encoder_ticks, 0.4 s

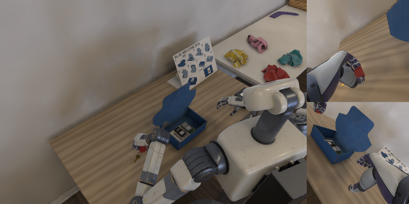R joints 67 80 -97 119 84 -9 -15, 469 -245 133, 24 24 -94, 66 67 34, 80, tips 15 0 124, 22 94 126, 4 94 126, -13 95 121, -27 92 108. L joints -1 40 -14 134 3 -102 66, 419 320 112, 3 2 -100, -78 -63 -4, 33, tips 15 -19 124, 21 -67 125, 4 -67 126, -12 -61 122, -28 -83 109. Torso joints 730. Base. Camera -231 522 1169, 65 -26 -72, -37 -93 1
2805,2961,941,3399,3006,1947,1879,80,15,0,124,22,94,126,4,94,126,-13,95,121,-27,92,108,2035,2501,1890,3572,2088,893,2797,33,15,-19,124,21,-67,125,4,-67,126,-12,-61,122,-28,-83,109,730,0,0,2048

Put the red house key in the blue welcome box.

2805,2961,942,3399,3005,1946,1879,79,16,0,124,22,94,126,4,94,126,-13,95,121,-28,95,107,2134,2390,1706,3596,1987,804,2766,18,16,-36,121,20,-58,123,4,-59,124,-12,-61,122,-28,-84,109,730,0,0,2048
